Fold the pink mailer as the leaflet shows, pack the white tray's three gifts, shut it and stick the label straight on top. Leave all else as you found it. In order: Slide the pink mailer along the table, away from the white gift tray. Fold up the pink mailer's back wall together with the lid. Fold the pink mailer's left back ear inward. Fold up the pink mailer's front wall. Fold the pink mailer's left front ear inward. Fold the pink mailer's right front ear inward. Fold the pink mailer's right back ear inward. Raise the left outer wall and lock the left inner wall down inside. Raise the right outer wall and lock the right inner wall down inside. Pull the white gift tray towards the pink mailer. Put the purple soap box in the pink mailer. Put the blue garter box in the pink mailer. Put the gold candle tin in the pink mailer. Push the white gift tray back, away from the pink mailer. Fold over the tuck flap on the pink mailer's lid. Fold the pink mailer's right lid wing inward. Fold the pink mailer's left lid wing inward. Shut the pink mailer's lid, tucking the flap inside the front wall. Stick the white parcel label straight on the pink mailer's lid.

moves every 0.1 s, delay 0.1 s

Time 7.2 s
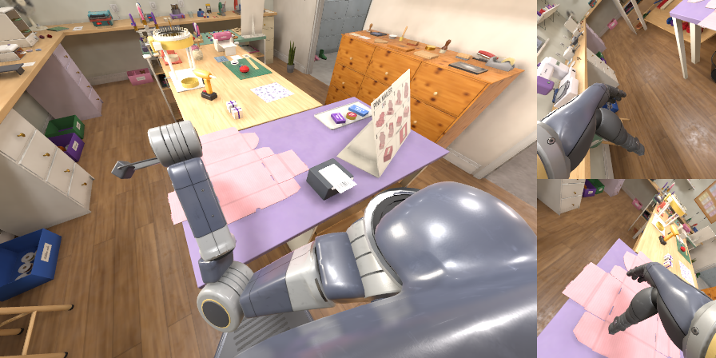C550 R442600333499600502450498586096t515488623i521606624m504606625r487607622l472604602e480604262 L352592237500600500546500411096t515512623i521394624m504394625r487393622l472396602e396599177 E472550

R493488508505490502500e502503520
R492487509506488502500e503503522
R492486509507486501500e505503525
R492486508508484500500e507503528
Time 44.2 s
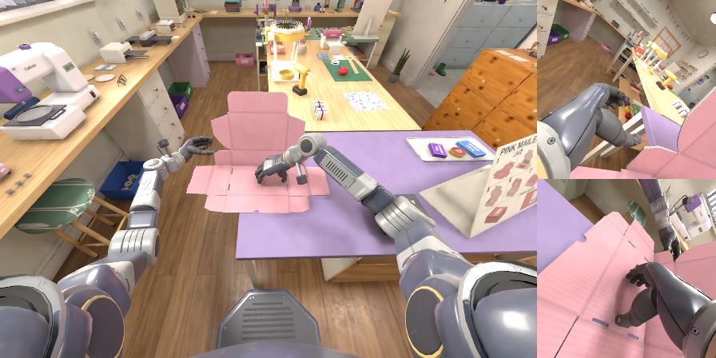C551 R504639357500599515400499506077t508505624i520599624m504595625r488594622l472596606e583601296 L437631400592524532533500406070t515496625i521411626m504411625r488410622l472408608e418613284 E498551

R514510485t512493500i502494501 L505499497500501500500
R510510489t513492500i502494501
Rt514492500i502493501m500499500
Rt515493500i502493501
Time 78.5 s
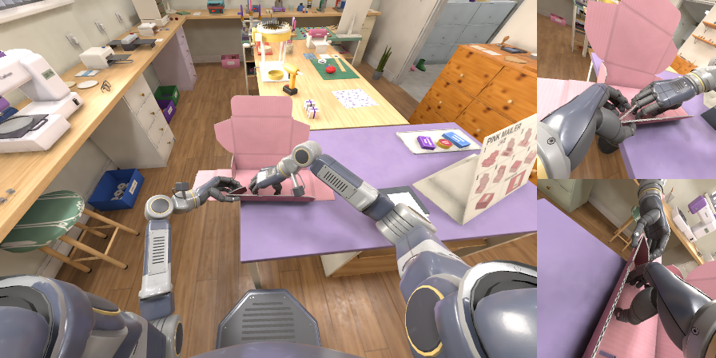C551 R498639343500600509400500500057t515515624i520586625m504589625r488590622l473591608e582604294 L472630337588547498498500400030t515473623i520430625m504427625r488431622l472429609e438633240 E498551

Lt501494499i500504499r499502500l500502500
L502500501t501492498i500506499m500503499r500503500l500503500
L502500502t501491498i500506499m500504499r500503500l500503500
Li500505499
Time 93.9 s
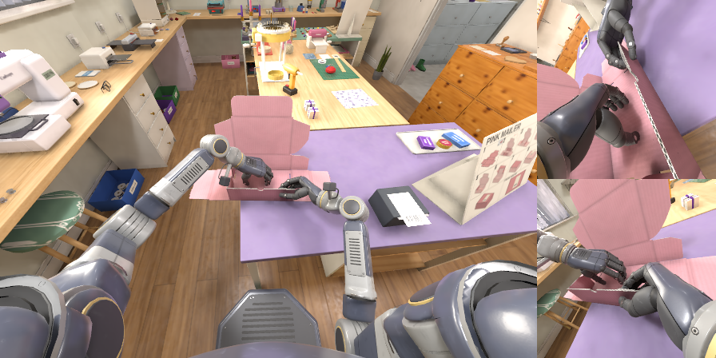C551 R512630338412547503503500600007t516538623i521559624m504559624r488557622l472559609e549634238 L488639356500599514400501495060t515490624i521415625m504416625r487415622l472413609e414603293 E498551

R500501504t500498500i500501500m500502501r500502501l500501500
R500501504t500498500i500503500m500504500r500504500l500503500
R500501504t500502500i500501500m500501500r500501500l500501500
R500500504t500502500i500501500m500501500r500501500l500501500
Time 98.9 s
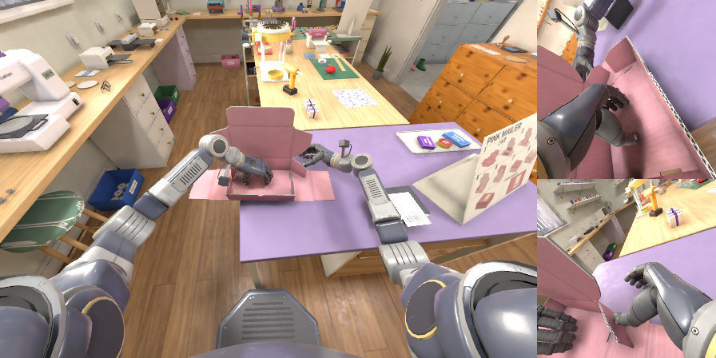C551 R531631381410543503503500600068t514507624i521589625m504589625r488590622l473588610e582619276 L488639356501599514400502495060t515491625i521416626m504416625r487415622l472413609e413603293 E498551

R473501496500500506500t501502500i500496500m500496500r500497500l499499500 Lt501491500i500501500m500502500
R476502500500500506500t501505501i500499500m500499500r500496500 Lt501485499i500506500m500504500
R480502501500500505500t501511500i500497500m500498500r500495500l500498499 Lt501482498i500508499m500504499
R484502501500501504500t501509500 Lt501483498m500502499
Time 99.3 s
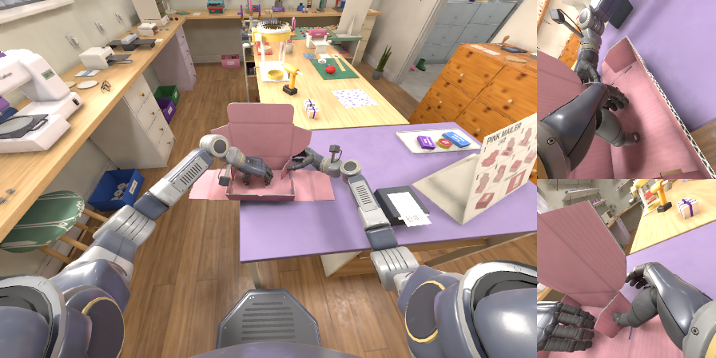C551 R520631378406535502502500600064t514508624i521587625m504587625r488587622l473584611e577622274 L488639356501599514400501495060t515491625i520415626m504418625r487415622l472413609e414603293 E498551

R487501500500501503500t501507500i500497500m500498500r500496500l500499499 Lt501488499i500508500
R492500500500500502500t501505500i500496500m500497500r500496500l499498499 Lt502494500i500506501m500498501
R497500500t500505500i500496500m500496500r500496500l500497500 Lt502499501i501504501m500497501
R499501500t500505500i500496500m500496500r500496500l500497500 Lt502501500i501502500
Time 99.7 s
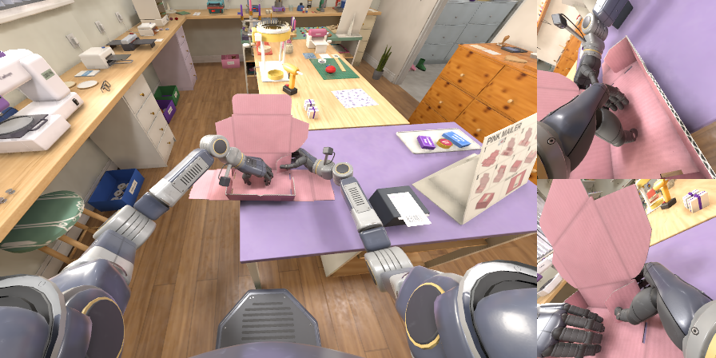C551 R514631378405530502502500600053t515517624i521584625m504585625r488582622l473583609e574623274 L488639356501599514400502495051t514484624i520416625m504420625r487415622l472413609e414603293 E498551

R499501499t500505500i500496500m500496500r500496500l500497500 Lt502503500m500498500
R499500499t500505499i500496499m500496499r500496500l500496500 Li501501500
R499500499t500505499i500496499m500496499r500496500l500496500 Lt501504501
R499500498t500505499i500496500m500496500r500496500l500496500 Li500500501
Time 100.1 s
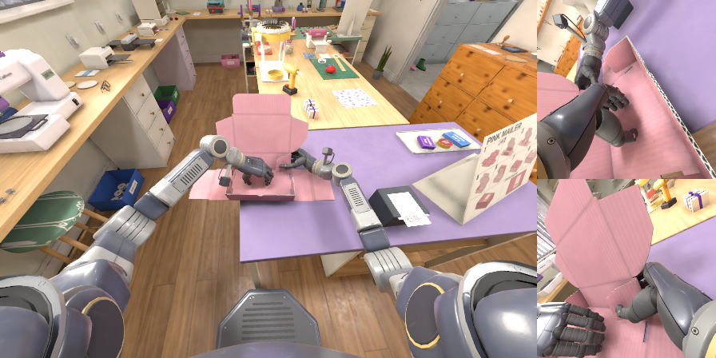C551 R514631378405530502502500600043t515521624i521578625m504580625r488577622l473579609e574623274 L488639356501599514400502495053t514484623i521417625m504417625r487415622l472413609e414603293 E498551

R499500498 Lt501504501
Ri500498500m500498500r500498500l500498500 Lt501505501
R498500499t500504500i500498500m500498500r500498500l500498500 Lm500499500
Ri500498500m500498500r500498500l500498500 Li501499500
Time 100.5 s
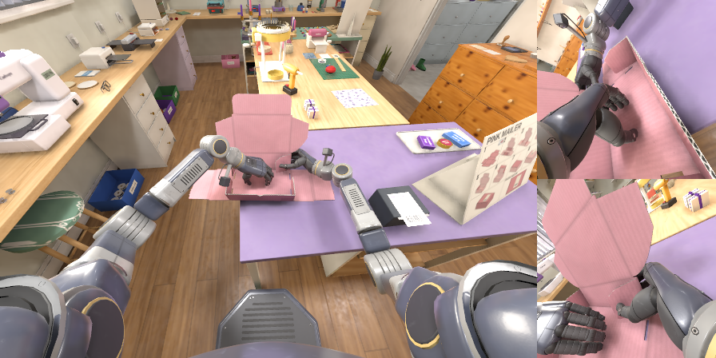C551 R513631377405530502502500600036t515524624i521575625m504576625r488573622l473575609e574623273 L488639356501599515400502495053t514485624i520417625m504417625r487415622l472413609e414603293 E498551

R498501498t501504500i500498500m500498500r500498500l500498500
Rt501505499i500496500m500497500r500497500l500497500
R498500498500500501500
R498500498i500497500m500498500r500498500l500498500
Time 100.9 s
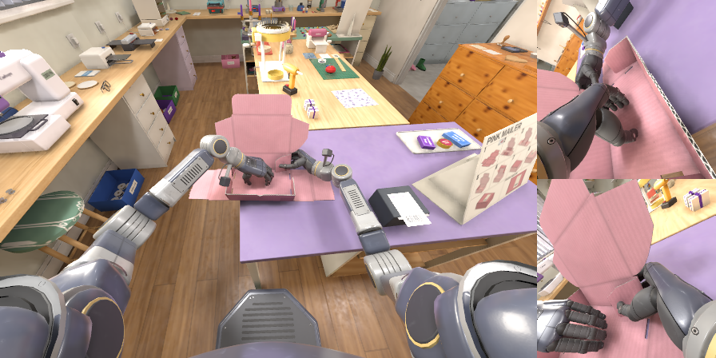C551 R513632376405530502502500600030t515528624i521572625m504573625r488570622l472572609e573624272 L488639356501599514400502495053t514484624i520417625m504416625r487415622l472413609e413603293 E498551

Rt500503500i500497500m500498500r500498500l500498500
R498501499
R498501498t500503500i500497499m500498500r500498500l500498500
Rt500503500i500496499m500498500r500498500l500498500
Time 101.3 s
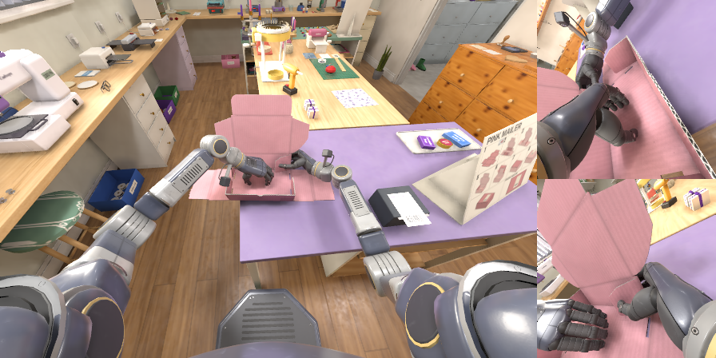C551 R513631376404529502503500600025t515530623i521570625m504571625r488567622l472569609e573624272 L488639356501599514400502495053t514484624i520417625m504416625r487415622l472413609e413603293 E498551

Rt500503499i500496499l500498500
Rt500504499i500496499m500498499r500498500l500498500
Ri500496499
Ri500496500
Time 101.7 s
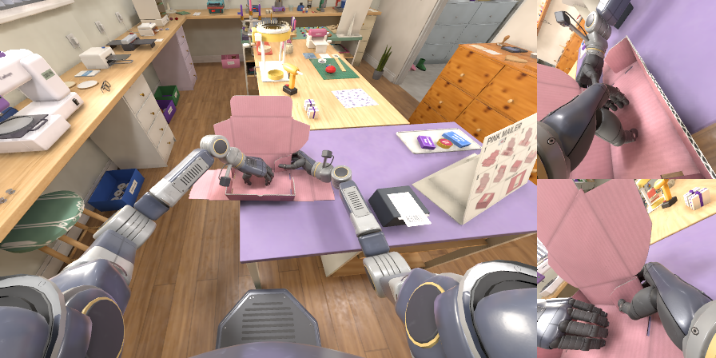C551 R512632375404529502502500600021t515533623i521569625m504568625r488565622l472567609e573624271 L488639356501599514400502495053t514484624i520417625m504416625r487415622l472413609e414603293 E498551

Ri500496500
Rt501503499m500499500
Rt501504499i500496499r500499500l500499500
Ri500496499m500498500
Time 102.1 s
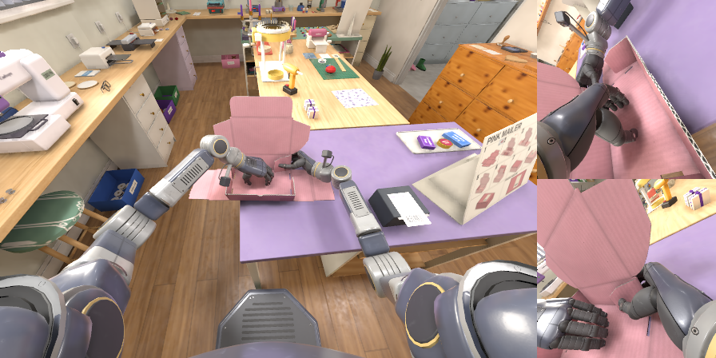C551 R512632375404529502502500600018t515534623i521567625m504567624r488564622l472566609e573624271 L488639356501599515400502495053t514484624i520417625m504416625r487415622l472413609e414603293 E498551

Rt500504499i500495499
hold
Rt500503499i500495499m500499500r500499500l500499500
Rt500504499
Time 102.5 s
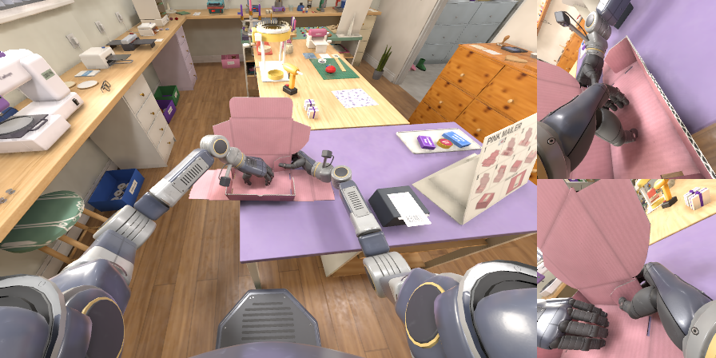C551 R512632375404529502502500600014t515536622i521565625m504565624r488563622l472566609e573624271 L488639356501599515400502495053t514484624i520417625m504416625r487415622l472413609e414603293 E498551

R499500500m500499500
Ri500496499m500499500l500499500
Rt500503500i499496499m500499500r500499500
Ri499495499m500499500
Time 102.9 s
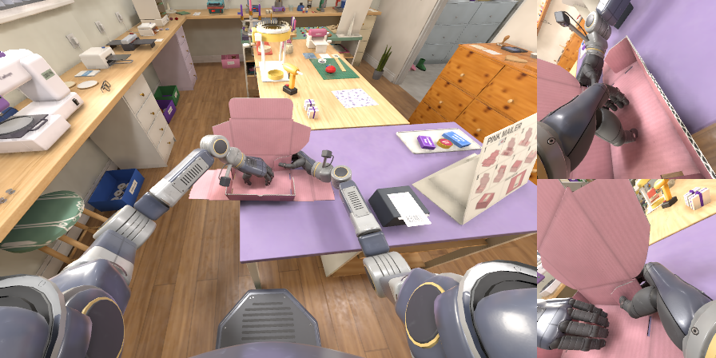C551 R512632375404529502502500600011t515538622i521563624m504564624r488563622l472565609e573624271 L488639356501599515400502495053t514484624i520417625m504416625r487415622l472413609e414603293 E498551

Rt501503500m500498500r500499500l501499500
Rt501503499i500495499r500498500l501498500
Rt501504499m500498500
R500500499i500495499l500498500
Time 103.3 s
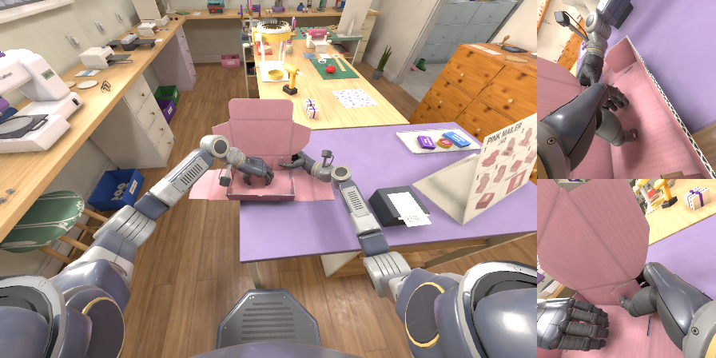C551 R512632375404529502502500600008t515540622i521562624m505562624r488561622l473563609e573624271 L488639356501599515400502495053t514484624i520417625m504416625r487415622l472413609e414603293 E498551

R500500497r500499500e503499498
R499500496t500502499i500497499
R499500497t500499500i500500499r500501500l500501500
R499500497i500501500m500501500r500501500l500502500
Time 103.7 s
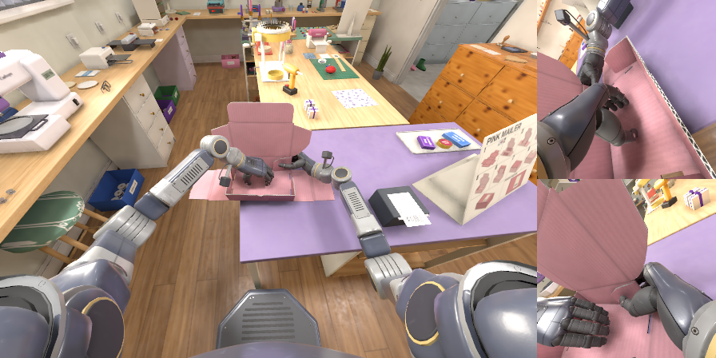C551 R512632374404529503503500600007t515540622i521561624m505562624r488560622l473561609e574625270 L488639356501599514400502495053t514484624i520417625m504416625r487415622l472413609e414603293 E498551

R499500496t500498500i500503500m500503500r500502500l500504500
R499501496t500499500i500501500m500501500l500502500
R499501496t501498500i500501500m500502500r500501499l500502500
R499500496t501490501i500506500m500507500r501505499l500509500
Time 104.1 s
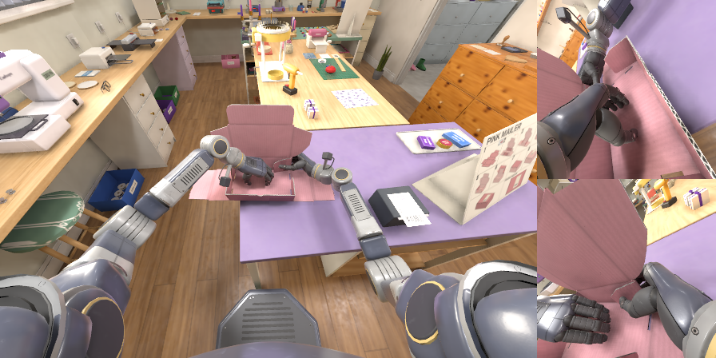C551 R512632373404529503503500600013t515537622i521565625m504565624r488564623l472564609e573625269 L488639356501599514400502495053t514484624i520417625m504416625r487415622l472413609e414603293 E498551

R499500496t501485501i500509500m500509500r500507499l499509500
R500500497t500483501i500510500m500510500r500508499l500509500
R500500498t500486501i500505501m500503501r500509499
R504500497500500499500t500490501i500507501m500505501r500511499l501507500
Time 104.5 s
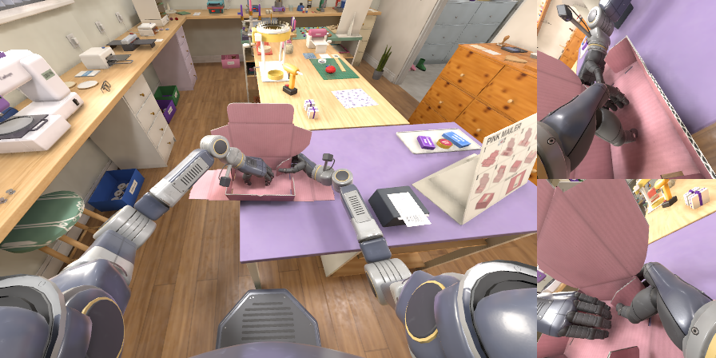C551 R512632371404529502502500600039t515521624i521575625m504575625r488573621l472575609e573626268 L488639356501599515400502495053t514484624i520417625m504416625r487415622l472413609e414603293 E498551

R510500496500500497500t500495500i500506500r500506500l500506500
R514500495500500496500t500494500i500509500m500508500r499506501l500509500
R516500496500500496500t500496500i500506500m499507500l500505500
R519498497500500496500t500496500m499506499r500503500l500504500
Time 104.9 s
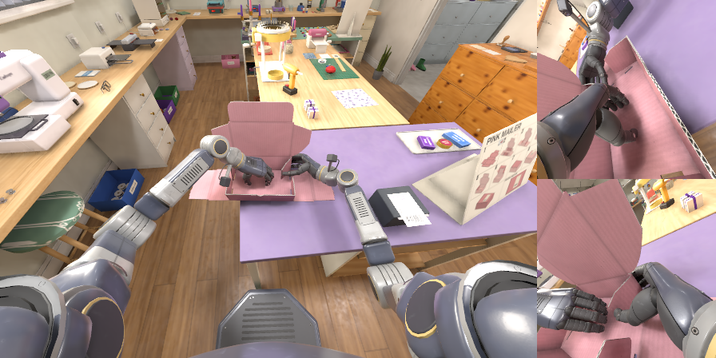C551 R517632369406533502502500600056t515512624i521584626m504582626r488583622l472584610e574626266 L488639356501599515400502495053t514484624i520417625m504416625r487415622l472413609e414603293 E498551

R524497497499500495500i500499500m500502500l500502500
R528496497499500495500
R530496498500500495500m500499500e513495499
R527495499502498493500m500498500
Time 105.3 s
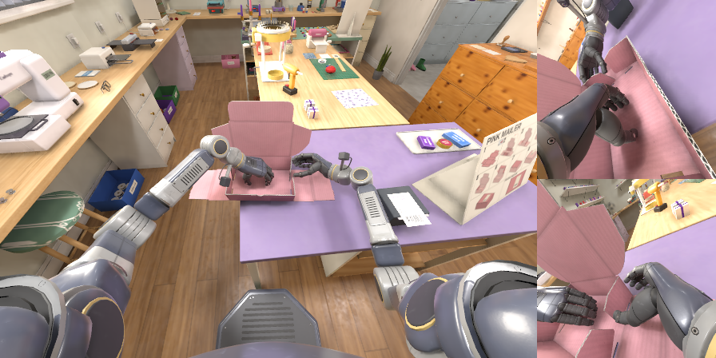C551 R528631368408540502503500600061t515510624i521585626m504585625r488584621l472587609e577626264 L488639356501599515400502495053t514484624i520417625m504416625r487415622l472413609e414603293 E498551

R521492498504494491500
R512491498505492491500t500501500i500499500r500499500l500499500
R505491499506491492500
R499490499506490492500t500503500m500499500l500499500
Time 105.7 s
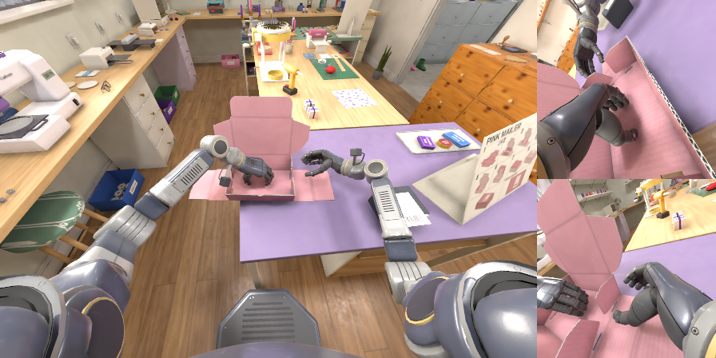C551 R537628367414551497494494600059t515510624i521584626m504584625r488584621l472586610e583622266 L488639356501599515400502495053t514484624i520417625m504416625r487415622l472413609e413603293 E498551

R497489499507489491500t500501500i500499500
R496489498508488490500t500503500r500499500l500499500
R495489498509488490500t500501500i500499500m500499500
R494488498509488490500t500503500i500499500r500498500l500498500
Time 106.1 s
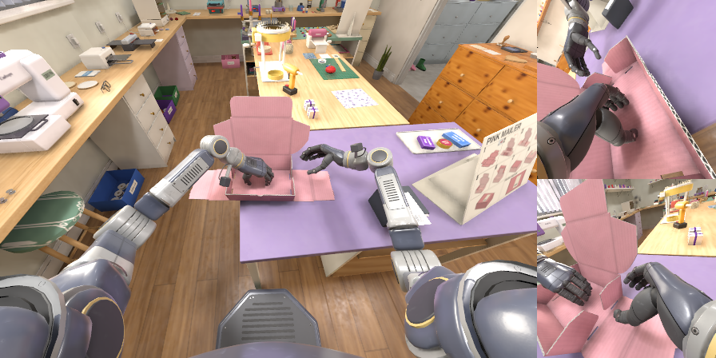C551 R536624366423564490475485596056t515512624i521583626m504583625r488583621l472585610e587618272 L488639356501599515400501495053t514484624i520417625m504416625r487415622l472413609e414603293 E498551

R494488498508487489500t500507500i500496500m500498500
R494489498508487489500t500502500i500499500m500499500r500498500
R494490498509487490500t500498500i500499500m500499500
R494491498508489491500t500497500i500499500m500498500l500499500
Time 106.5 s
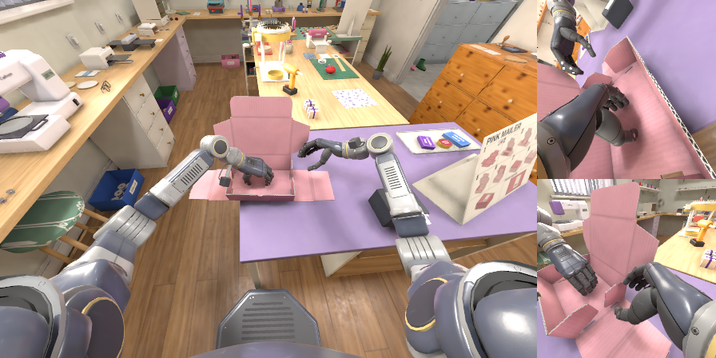C551 R534618365439578485452478585051t515515624i521581626m504581625r488581621l472583610e590611279 L488639356501599514400502495053t514484624i520417625m504416625r487415622l472413609e414603293 E498551

R495493498506491492500r500499500e506489509
R496495499505493494500e505491507
R497496499505494495500
R495495499506492493500t500503500i500498500m500499500r500499500l500499500
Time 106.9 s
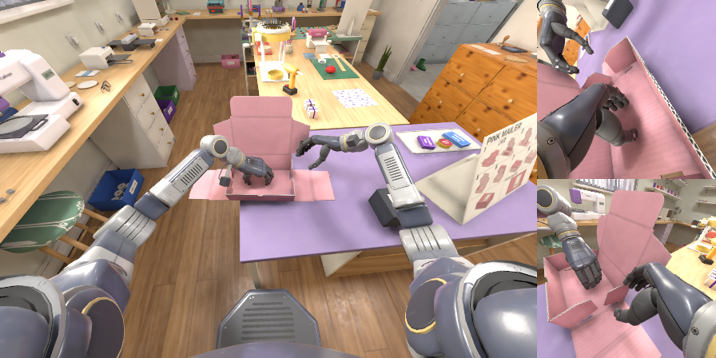C551 R533616364448584486441477577051t515514624i521580626m504580625r488580621l472582610e592607282 L488639356501599515400501495053t514484624i520417625m504416625r487415622l472413609e413603293 E498551

R493494498508489491500t500508500i500496500m500498500
R493494498509488490500t500502500i500498500m500499500r500498500l500498500
R493494498509489490500t500499500
R492495498509489490500t500498500m500499500r500498500
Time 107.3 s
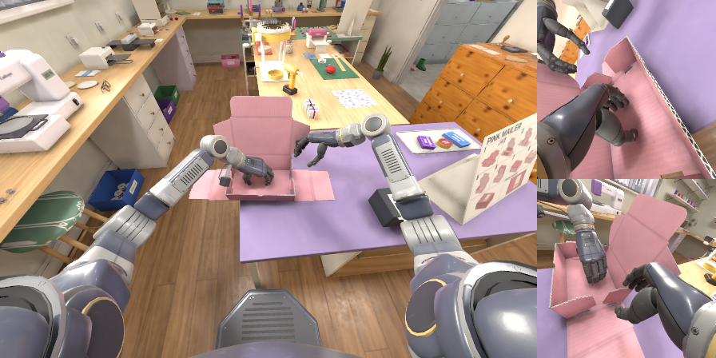C551 R531614363465593490425478562045t515517624i521577626m504578625r488579621l472580610e593602287 L488639356501599514400501495053t514484624i520417625m504416625r487415622l472413609e413603293 E498551

R492496497509489490500
R493497498509489490500t500503500i500498500r500498500l500498500
R492497498509489489500t500507499i500495499m500498499
R492497498509488489500t500502500i500498500m500499500r500498500l500498500
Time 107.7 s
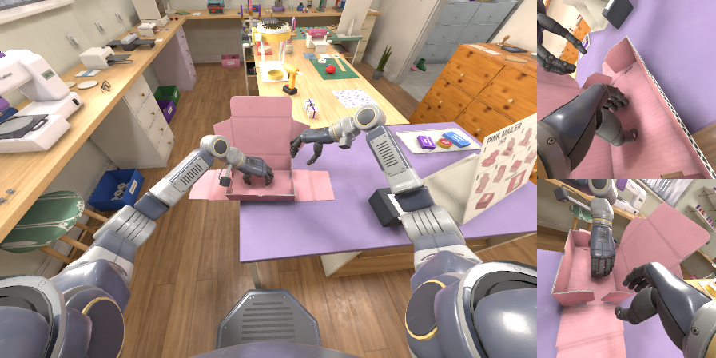C551 R529613363479598498414482547044t515518624i521576626m504577625r488577621l472579610e592599290 L488639356501599515400501495053t514484624i520417625m504416625r487415622l472413609e413603293 E498551

R492498497509488490500t500506499i500496499m500497499e501488508
R491498497510489490500t500499500i500500501m500500501r500498500l500498500
R491498498510489490500t500498500i500501500m500498500
R492499498510488489500t500499500i500501500m500500501l500498500
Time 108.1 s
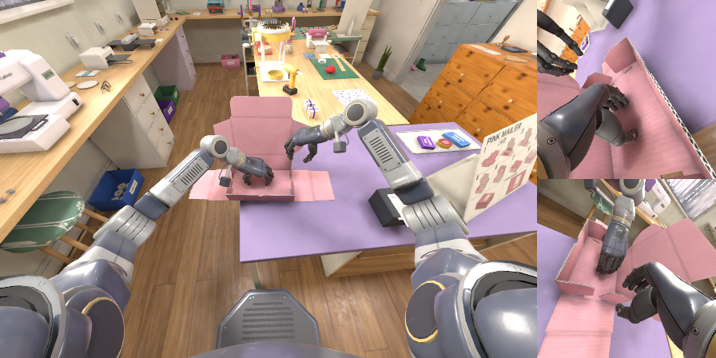C551 R526612362494599510405492529038t515522624i521573625m504576625r488575621l472577610e593594294 L488639356501599515400501495053t514484624i520417625m504416625r487415622l472413609e413603293 E498551

R492499497510488489500t500499501m500498500
R492499497510489490500t500501500i500499500m500499500r500498500l500498500
R492499497510489490500t500506499i500496499m500498499
R494499498507491492500t500503500i500499500
